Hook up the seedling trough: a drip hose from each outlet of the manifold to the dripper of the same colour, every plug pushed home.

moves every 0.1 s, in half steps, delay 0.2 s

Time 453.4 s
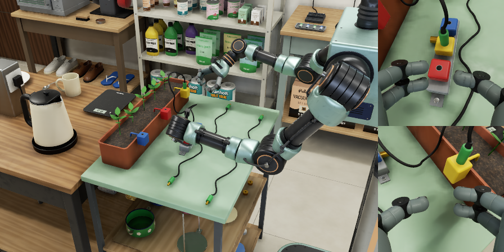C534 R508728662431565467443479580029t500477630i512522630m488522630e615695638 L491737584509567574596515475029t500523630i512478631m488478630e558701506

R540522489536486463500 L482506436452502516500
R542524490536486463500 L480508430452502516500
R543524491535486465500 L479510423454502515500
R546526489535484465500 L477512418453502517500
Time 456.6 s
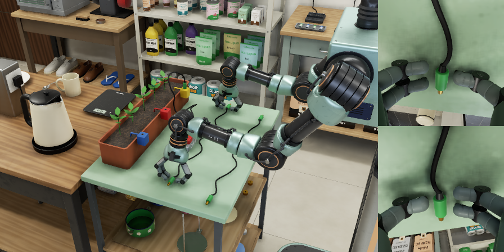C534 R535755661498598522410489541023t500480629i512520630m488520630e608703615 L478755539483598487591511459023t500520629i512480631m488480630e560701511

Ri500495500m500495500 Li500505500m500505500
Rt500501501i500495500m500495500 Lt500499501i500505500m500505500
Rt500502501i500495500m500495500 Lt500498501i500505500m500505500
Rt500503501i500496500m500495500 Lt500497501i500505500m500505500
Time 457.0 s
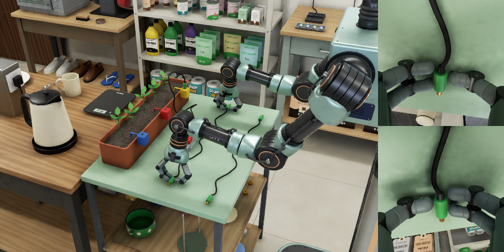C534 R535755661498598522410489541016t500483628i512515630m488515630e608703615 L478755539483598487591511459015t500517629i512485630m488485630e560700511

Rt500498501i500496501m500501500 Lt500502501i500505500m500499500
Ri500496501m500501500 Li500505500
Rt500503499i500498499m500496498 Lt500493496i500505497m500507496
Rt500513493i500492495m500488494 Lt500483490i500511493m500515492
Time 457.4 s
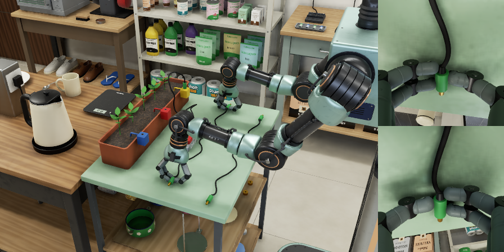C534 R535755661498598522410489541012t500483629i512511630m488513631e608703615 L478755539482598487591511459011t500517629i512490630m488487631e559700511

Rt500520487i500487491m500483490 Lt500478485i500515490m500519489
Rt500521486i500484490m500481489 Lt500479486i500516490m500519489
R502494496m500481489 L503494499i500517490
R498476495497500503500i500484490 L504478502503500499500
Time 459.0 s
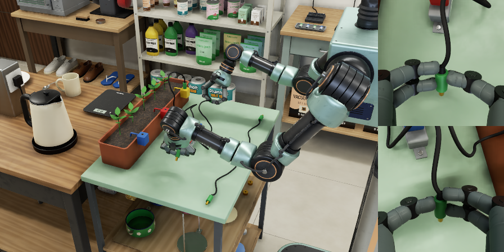C534 R513735644453584473424478562007t500486629i512509630m488511631e611700624 L485736559503586551595514472007t500514629i512491631m488489631e555702499

R419466450462512532500t500519487i500485490m500482489 L517484557547498483500
R418466449463512530500t500518488i500485491m500482490 L516486559546498485500m500517490
R414466447463512530500t500520486i500483489m500481488 L515490561548498486500
R410462446462514532500 L515492565548498486500t500483490i500514492m500516491
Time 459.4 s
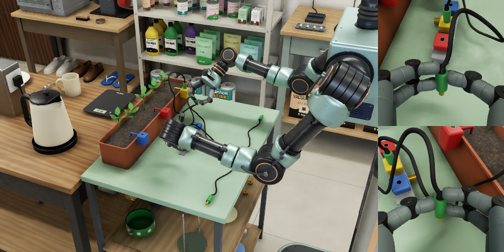C534 R496728633435562457434481573007t500486629i512509630m488511631e606699623 L488733571510564576597511478007t500514629i512491631m488489631e555702496

R418462447466514529500 L513494560543498486500
R428464451470512524500t500519488i500485491m500482490 L512496553538496488500
R443468460476510520500 L510498542531498489500t500483489i500514491
R461472470482508516500t500517490i500486492m500484491 L509500530523500493500
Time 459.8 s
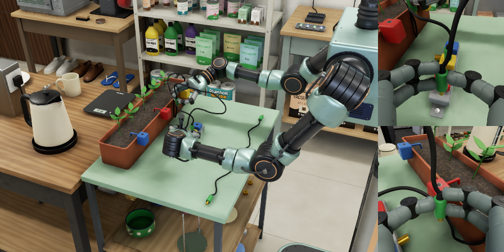C534 R476719621419532451445490583007t500486629i512509630m488511631e595695616 L490731586514532594598507483007t500514629i512491631m488489631e555702500

R476480479489506510500t500517489 L508500521515500496500
R489484486493504506500 L505500513510498498500
R497490492496502505500
L504498502
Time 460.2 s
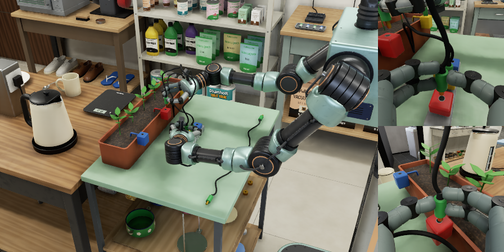C534 R469715616415521452450494586007t500486629i512509631m488511632e592693614 L491731591514520597599505484007t500514629i512491631m488489631e554700503

hold
hold
hold
hold
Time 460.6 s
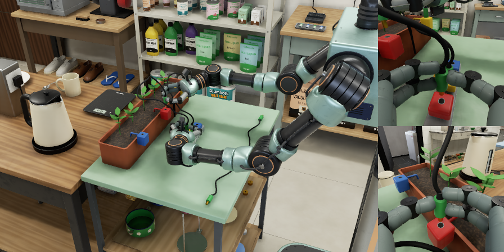C534 R469715616414519452450495587007t500486629i512509631m488511632e592693613 L491731592514519597599505485007t500514629i512491631m488489631e554700503

hold
hold
hold
hold
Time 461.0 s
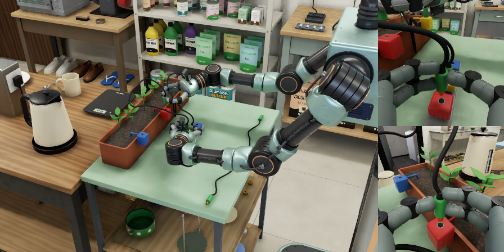C534 R469715616414519452450495587007t500486629i512509631m488511632e592693613 L491731592514519597599505485007t500514629i512491631m488489631e554700503

hold
hold
hold
R503496497
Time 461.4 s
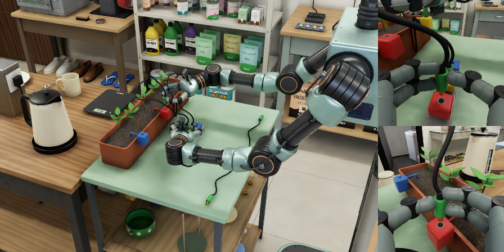C534 R469715616414519452450495587007t500486629i512509631m488511632e592693613 L491731592514519597599505485007t500514629i512491631m488489631e554700503

hold
R503502499 L502502496
R501510498 L502508496502500501500
R499514497499500502500 L502512496
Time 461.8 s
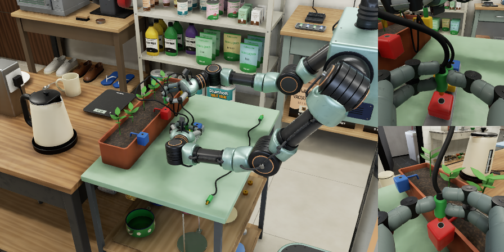C534 R469714615414519452450495587007t500486629i512509631m488511632e592694613 L491731592514519597599505485007t500514629i512491631m488489631e554700503

R499512497 L501512498
R501508498 L501508498
R503504499 L503504499
R503504499 L503504499
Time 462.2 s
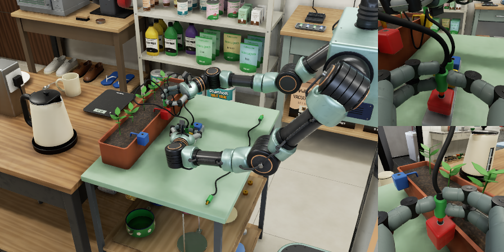C534 R468718615414518452450495587007t500486629i512509631m488511632e591693613 L491734591514518597599506485007t500514629i512491631m488489631e553700503

R503504499 L503504499
R503506499 L503504499
R503506499 L503508499
R504506500 L503506499
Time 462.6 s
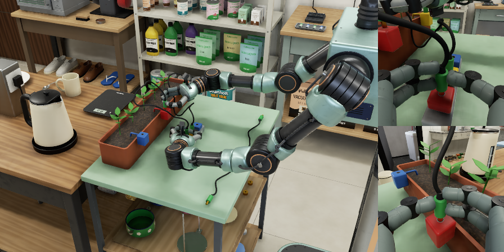C534 R468719615414518452450495587007t500486629i512509631m488511632e591692613 L491736591514518597599506485007t500514629i512491631m488489631e552699503

Rt500519487i500484490m500482489 Lt500482488i500515490m500517490
Rt500521485i500483488m500480487 L501504498t500480486i500517489m500519488
R503504499t500523483i500481487m500479486 Lt500478484i500518487m500520487
Lt500478483i500519487m500521486
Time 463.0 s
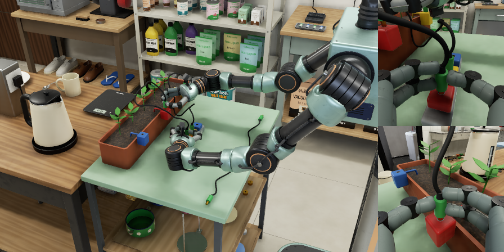C534 R468719615414517452450494587007t500486629i512509631m488511632e590692614 L491736591514518597599506485007t500514629i512491631m488489631e552699504

R503506499 L503504499
R502514501m500478486 L501512498
R502524501 L501520498
R504534502 L499524497
R503534503 L500528496
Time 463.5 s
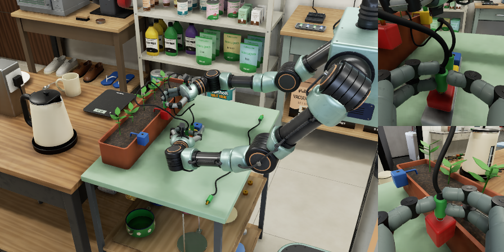C534 R468720615414517452450494587007t500486629i512509631m488511631e590691614 L491737591514518597599506485007t500514629i512491631m488489631e551698504

R503540503 L500532496
R503546503 L498536495
R503544503
hold
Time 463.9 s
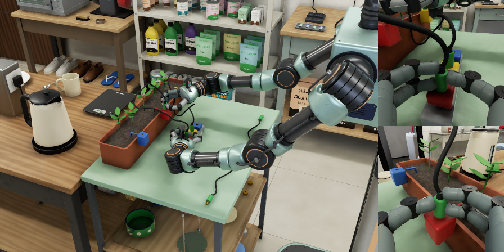C534 R468722615414516452450494586007t500486629i512509631m488511631e587688615 L491739591514517598599507485007t500514629i512491631m488489631e548695505

hold
hold
R504528502 L499522497
R502518501 L501514498
R503506499 L501508498
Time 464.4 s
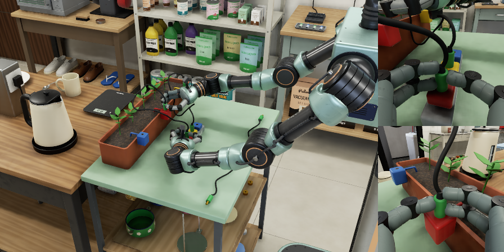C534 R468722615414516452450493586007t500486629i512509631m488511631e586687615 L491739591514517598599507485007t500514629i512491631m488489631e547695505

R503498497 L503500499
R503494497 L503498499
R504490495 L504496500
Rt500522484i500482488m500479487 L504494500
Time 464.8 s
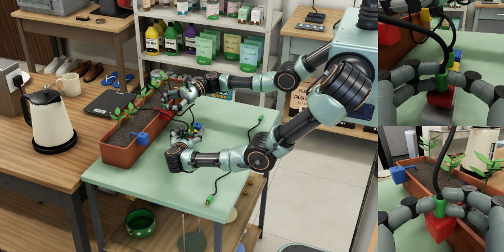C534 R468722615414518452450494587007t500486629i512509631m488511632e589691614 L491739591514519597599506485007t500514629i512491631m488489631e550697504

Rt500519487i500484490m500482489
Rt500520486i500483489m500481488
Rt500522483i500481487m500479486
Rm500478486
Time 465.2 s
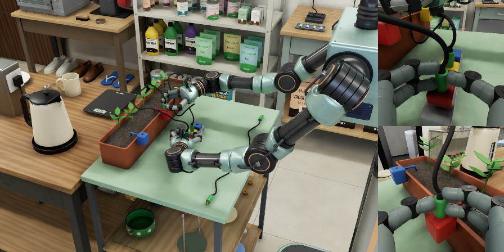C534 R468722615414518452450495587007t500486630i512509631m488511632e590692613 L491739591514519597599506485007t500514629i512491631m488489631e551698504

R503494497500500500500t500516488i500488491m500485490 L503496499t500484489i500512491m500514491
R504496500t500503497i500501497m500499496 Lt500497497i500499497m500501496
Rt500492501i500511499m500509498 L503498499t500507501i500489499m500491499
Rt500491500i500512500m500510499 Lt500509502i500488500m500490500
Rt500491501i500511501m500510500 L501498498t500510502i500489501m500490501
R504500500t500496500i500505501m500504501 L502498494t500505500i500495501m500496501
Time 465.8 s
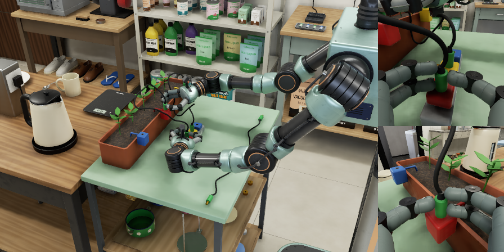C534 R468722615414518452450495587015t500483629i512514630m488515630e590692613 L491738591514518597599506485015t500517629i512486630m488485630e551698504

R517498505t500499500i500501500 L500498480t500501499i500499500m500499500
R536496513501500498500t500501500 L500496465497502501500t500499499
R558498521509498493500 L500494450488502503500
R573500523518494484500 L504492445477502507500t500499500
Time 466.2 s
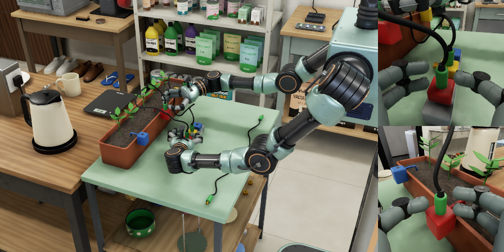C534 R470722616414518452450495587028t500477630i512522631m488522631e591693614 L491738589514519597599506485028t500523630i512478631m488478631e551699503

R584506523527490477500 L509494443467502512500
R587510520532490470500t500498500i500501500m500501500 L514496443459504515500t500501500i500499500m500499500
R591516518536488468500 L517498442454504515500
R595520517537488466500t500499500 L517498440452504516500
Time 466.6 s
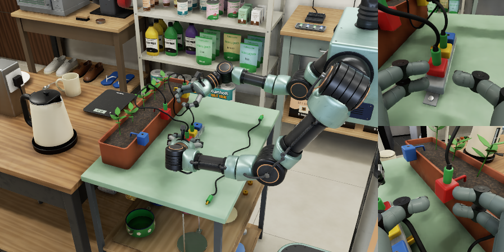C534 R488724622421540453444488582027t500478630i512521631m488521631e606702615 L492738576514541590598509481027t500522629i512479630m488478631e558704494

R597520514537488466500 L519500441454502515500
R601522513539488467500 L521502437453502517500
R604522512539488467500 L525504432453504517500
R606524513537488466500 L527504429454504515500
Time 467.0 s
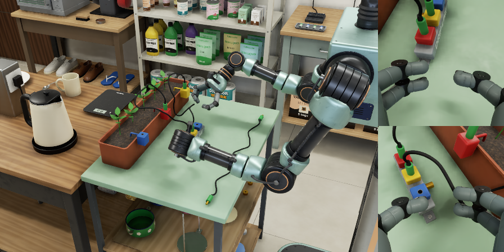C534 R506728625436566461436482574029t500476630i512522631m488522631e614705616 L495739565509567573596512476029t500524629i512478630m488478631e562706491

R608524512537488466500 L526504424454504515500
R613526512537488466500 L529506419452504516500
R612526509537488466500 L530506417452504516500
R615528511537486466500 L529508412452504516500
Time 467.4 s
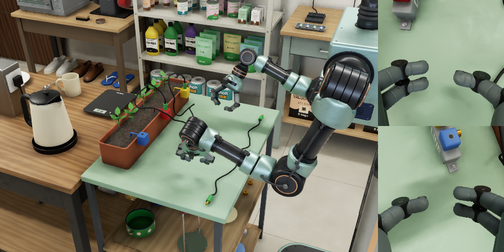C534 R529734629457587478426479563029t500476630i512522631m488522631e623708614 L500740549502588547594514469029t500524629i512478630m488478631e569709490

R615528511537486464500 L531510409452504516500
R612528509537488466500 L531510409454504515500
R593524506532490470500 L526510420459504513500
R576520505529490473500 L521508433464504513500
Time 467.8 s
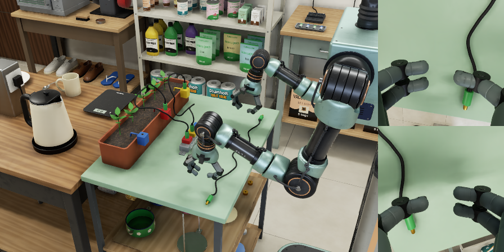C534 R553740633480598500416483552029t500476630i512522631m488522631e632711607 L506742530492599515592513463029t500524629i512478630m488478631e579711491

R550514504522492479500 L515506454472502510500
R531510503515494485500 L510506472480502506500
R517506501508496491500 L505504485488502503500
R509504500505498493500 L504502491492500503500
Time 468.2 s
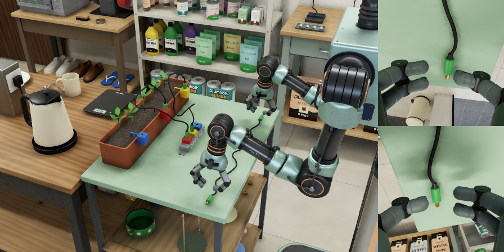C534 R567743635496598518411488544029t500476630i512522631m488522631e638713595 L510744517484598492590511458029t500524629i512478630m488478631e589712493

R504500500
hold
hold
hold
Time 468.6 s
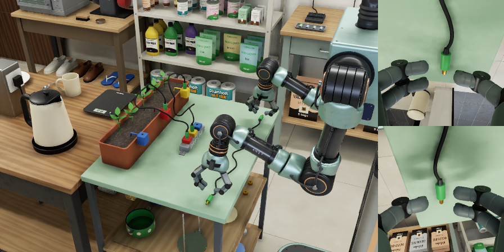C534 R569744635499598521410490542029t500476630i512522631m488522631e638713591 L511745515482598487590511458029t500524629i512478630m488478631e591712495

hold
hold
R499500497
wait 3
R503514503 L503514499
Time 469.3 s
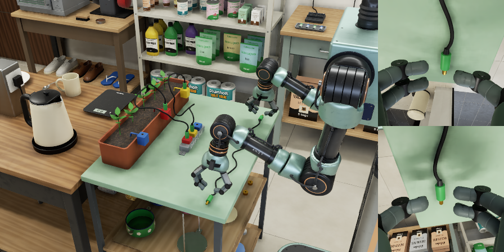C534 R569744635499598521410490542029t500476630i512522631m488522631e638713591 L511745515482598487590511458029t500524629i512478630m488478631e591712495

R504530506502500501500 L504528500
R503538508 L506538501
R500536509 L504536500500500500500
R501532507 L503530499
R502524505t500505500i500496500m500495500 L501522498t500495500i500504500m500504500
